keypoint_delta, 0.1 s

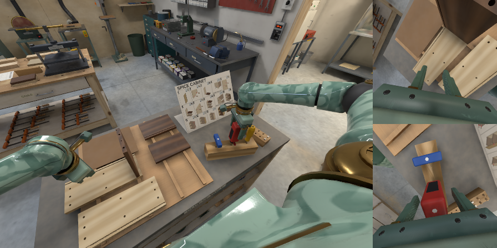R 241 506 464, 2 100 0, -16 1 99, 80. L -355 471 245, -18 93 33, 79 34 -52, 40. Base. Head -30 45. Camera 1552, 0 71 71, 100 0 0

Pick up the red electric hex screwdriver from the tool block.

R500500501500500500500499500 L500500500 B500500500 E501500
